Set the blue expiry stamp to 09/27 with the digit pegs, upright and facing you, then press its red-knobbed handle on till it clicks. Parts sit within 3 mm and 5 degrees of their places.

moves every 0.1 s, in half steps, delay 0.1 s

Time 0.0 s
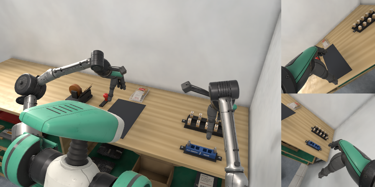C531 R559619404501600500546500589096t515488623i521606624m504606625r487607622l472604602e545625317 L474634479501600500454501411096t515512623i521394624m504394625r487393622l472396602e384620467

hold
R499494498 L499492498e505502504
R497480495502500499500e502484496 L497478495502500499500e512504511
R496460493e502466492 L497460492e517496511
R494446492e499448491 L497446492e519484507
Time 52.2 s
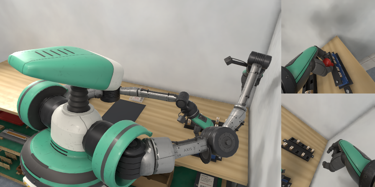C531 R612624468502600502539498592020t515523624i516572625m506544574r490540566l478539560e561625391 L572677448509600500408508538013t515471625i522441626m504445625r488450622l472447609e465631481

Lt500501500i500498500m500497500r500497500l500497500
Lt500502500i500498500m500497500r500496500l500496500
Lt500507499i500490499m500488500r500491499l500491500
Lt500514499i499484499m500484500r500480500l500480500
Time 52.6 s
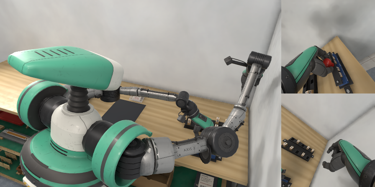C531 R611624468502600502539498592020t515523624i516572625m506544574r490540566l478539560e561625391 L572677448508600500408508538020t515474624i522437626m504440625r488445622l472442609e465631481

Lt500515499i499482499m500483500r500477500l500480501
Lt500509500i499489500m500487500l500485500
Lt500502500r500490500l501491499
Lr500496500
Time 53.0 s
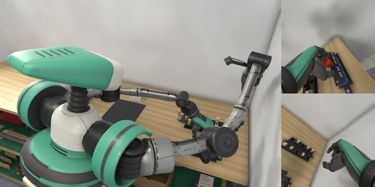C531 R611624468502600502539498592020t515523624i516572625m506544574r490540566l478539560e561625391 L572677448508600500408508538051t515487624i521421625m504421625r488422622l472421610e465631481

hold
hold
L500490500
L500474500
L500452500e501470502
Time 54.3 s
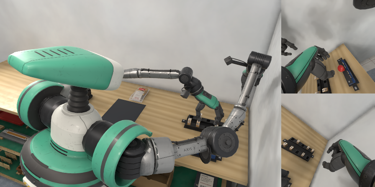C531 R611624468502600502539498592020t515523624i516572625m506544574r490540566l478539560e561625391 L572645447508600500408507538051t515486624i521420625m504420625r488420622l473419609e465610479

L499482503e499484496
hold
hold
hold
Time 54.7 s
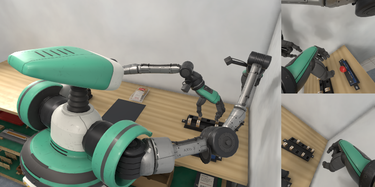C531 R611624468502600502539498592020t515523624i516572625m506544574r490540566l478539560e561625391 L572642448508600500408507538051t515486624i521420625m504420625r488420622l473419609e465608479

hold
hold
hold
hold
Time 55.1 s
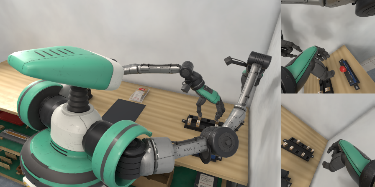C531 R611624468502600502539498592020t515523624i516572625m506544574r490540566l478539560e561625391 L572642448508600500408507538051t515486624i521420625m504420625r488420622l473419609e465608479

hold
hold
hold
hold
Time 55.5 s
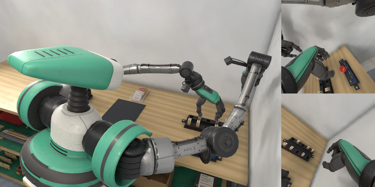C531 R611624468502600502539498592020t515523624i516572625m506544574r490540566l478539560e561625391 L572642448508600500408507538051t515486624i521420625m504420625r488420622l473419609e465608479

done
